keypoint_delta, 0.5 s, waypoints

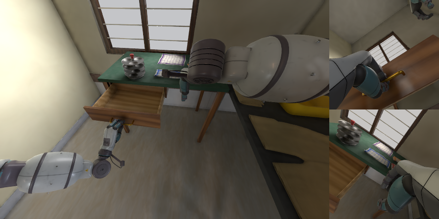R 90 320 416, -1 99 13, 11 -13 98, 33, tips 21 31 153, 30 84 155, 6 84 155. L -263 539 410, 15 24 96, -3 97 -24, 0, tips 23 -50 152, 29 -62 154, 9 -56 153. Base. Head 7 46. Camera 1238, 0 72 70, 100 0 0

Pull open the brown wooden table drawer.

R500500499500500495501499504t500499501m500500500 L497501480499506499500498501t504466483i499523488m498509495 B500500500
